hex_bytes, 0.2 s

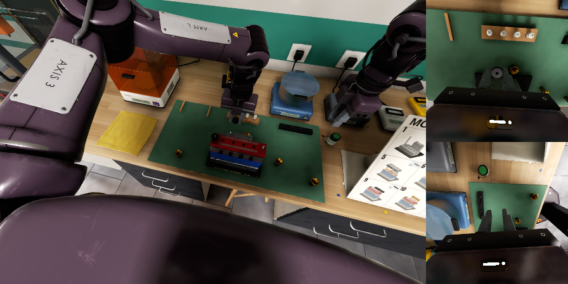R 372 414 327, 0 100 0, -12 0 -99, 24. L 84 506 397, 0 100 0, 96 0 -27, 23. Base. Camera 1359, 0 86 51, 100 0 0

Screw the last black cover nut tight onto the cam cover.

800800800800800800C926B28FF6187FC7FE3E6DC5800800800
